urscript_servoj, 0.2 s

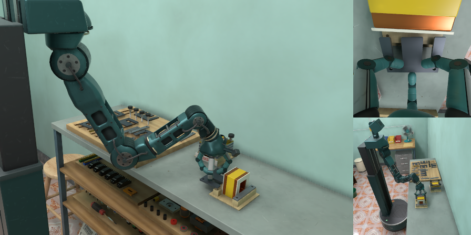R joints 31 20 106 6 -85 171, 480 -228 37, 1 -3 -100, -94 34 -2, 33, tips 0 -29 138, 26 15 137, -14 8 136. Torso joints 664. Base. Camera -315 -943 665, 61 71 -36, 77 -64 5
servoj([0.5364, 0.3553, 1.8441, 0.1038, -1.4842, 2.9772])
rq_move(197)
set_thumb([0.000, -0.029, 0.138])
set_index([0.026, 0.015, 0.137])
set_middle([-0.014, 0.008, 0.136])
set_torso([0.664])
set_base([0.000, 0.000, 0.0000])

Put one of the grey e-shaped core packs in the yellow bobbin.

servoj([0.5479, 0.3601, 1.8182, 0.1098, -1.4642, 2.9806])
rq_move(223)
set_thumb([0.000, -0.009, 0.123])
set_index([0.002, 0.001, 0.120])
set_middle([0.005, -0.002, 0.123])
set_base([0.000, 0.000, 0.0004])
